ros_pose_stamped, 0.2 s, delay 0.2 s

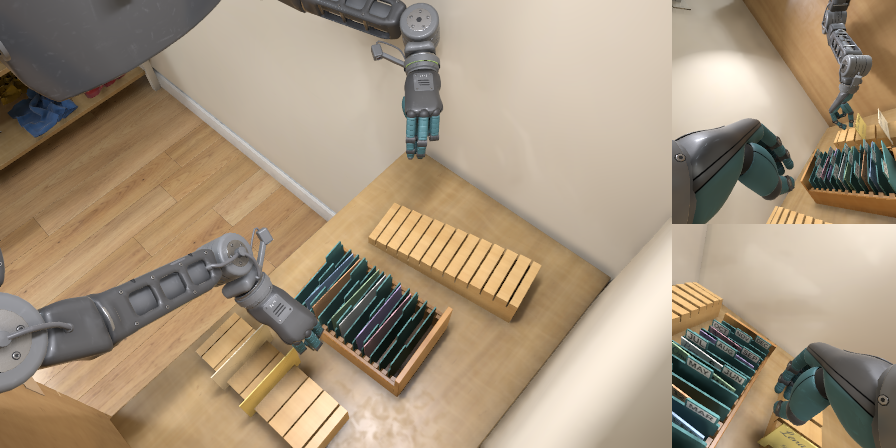R 392 -76 159, 10 5 -99, 99 10 10, 9, tips 14 34 124, 23 59 125, 6 58 125, -10 40 66. L 331 287 292, 35 -37 -86, -60 62 -51, 8, tips 15 -35 124, 24 -58 125, 6 -58 125, -10 -40 66. Base. Camera 693 -222 1063, -40 33 -86, 71 70 -7
right_pose: {position: {x: 0.3917, y: -0.0756, z: 0.1590}, orientation: {x: 0.668, y: 0.742, z: 0.051, w: 0.019}}
right_gripper: {position: 0.0092}
right_thumb: {thumb_x: 0.0145, thumb_y: 0.0344, thumb_z: 0.1239}
right_index: {index_x: 0.0235, index_y: 0.0588, index_z: 0.1255}
right_middle: {middle_x: 0.0060, middle_y: 0.0585, middle_z: 0.1249}
right_ring: {ring_x: -0.0100, ring_y: 0.0402, ring_z: 0.0660}
left_pose: {position: {x: 0.3311, y: 0.2871, z: 0.2923}, orientation: {x: -0.363, y: 0.894, z: -0.247, w: 0.094}}
left_gripper: {position: 0.0081}
left_thumb: {thumb_x: 0.0148, thumb_y: -0.0353, thumb_z: 0.1241}
left_index: {index_x: 0.0239, index_y: -0.0583, index_z: 0.1250}
left_middle: {middle_x: 0.0064, middle_y: -0.0585, middle_z: 0.1250}
left_ring: {ring_x: -0.0098, ring_y: -0.0399, ring_z: 0.0657}
base: {forward: 0.0000, left: 0.0000, turn_left: 0.000}

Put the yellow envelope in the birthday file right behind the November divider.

right_pose: {position: {x: 0.3835, y: -0.1202, z: 0.1554}, orientation: {x: 0.692, y: 0.721, z: 0.026, w: 0.021}}
right_gripper: {position: 0.0089}
right_thumb: {thumb_x: 0.0147, thumb_y: 0.0350, thumb_z: 0.1244}
right_index: {index_x: 0.0234, index_y: 0.0588, index_z: 0.1255}
right_middle: {middle_x: 0.0059, middle_y: 0.0578, middle_z: 0.1252}
right_ring: {ring_x: -0.0099, ring_y: 0.0401, ring_z: 0.0654}
left_pose: {position: {x: 0.3312, y: 0.2872, z: 0.2926}, orientation: {x: -0.363, y: 0.894, z: -0.246, w: 0.094}}
left_thumb: {thumb_x: 0.0148, thumb_y: -0.0351, thumb_z: 0.1241}
left_index: {index_x: 0.0238, index_y: -0.0580, index_z: 0.1249}
left_middle: {middle_x: 0.0064, middle_y: -0.0580, middle_z: 0.1249}
left_ring: {ring_x: -0.0098, ring_y: -0.0399, ring_z: 0.0658}
base: {forward: -0.0002, left: 0.0000, turn_left: 0.000}
